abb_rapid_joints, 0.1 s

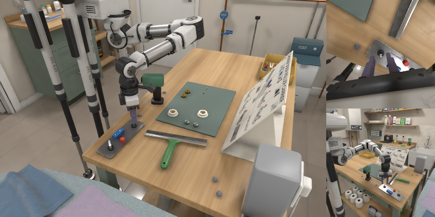R joints -16 99 95 130 86 81 23, 484 -278 58, 0 0 -100, 69 -72 0, 32. Torso joints 663. Base. Camera 964 -861 628, -41 70 -58, 88 48 -3
MoveAbsJ [-15.7,99.2,94.7,129.8,85.9,80.5,22.8], vmax, fine, tool0;
g_MoveTo 31.8;
Set_torso [662.8];
Set_base [0.0,0.0,0.0];

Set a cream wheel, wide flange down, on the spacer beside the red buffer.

MoveAbsJ [-20.4,100.6,91.6,129.6,82.9,82.0,27.6], vmax, fine, tool0;
g_MoveTo 49.8;
Set_base [0.1,-0.1,0.0];
